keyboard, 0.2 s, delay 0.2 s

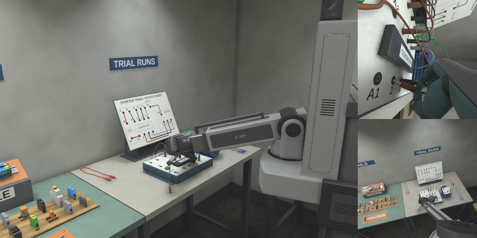R 88 584 1400, 74 63 22, -17 -15 97, 0, tips 17 40 103, 20 52 103, 7 33 76, -8 29 68, -17 30 61. Base. Camera 667, 0 26 97, 100 1 0

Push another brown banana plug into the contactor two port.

> a7 s2 k1 j2
